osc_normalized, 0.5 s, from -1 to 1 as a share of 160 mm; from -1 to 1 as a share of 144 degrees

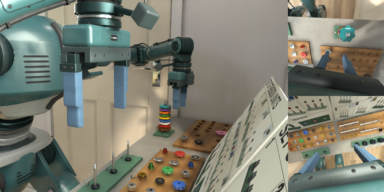R 379 -174 235, 0 0 -100, 0 -100 0, 110. L 355 364 132, -1 0 -100, 20 98 0, 42. Base. Camera 589 -485 326, -40 90 -19, 91 41 2

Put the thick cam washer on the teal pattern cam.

[0.000, 0.000, 0.000, 0.000, 0.000, 0.000, -1.00, 0.469, -0.222, -0.396, 0.000, 0.000, 0.000, 0.24, 0.000, 0.000, 0.000]
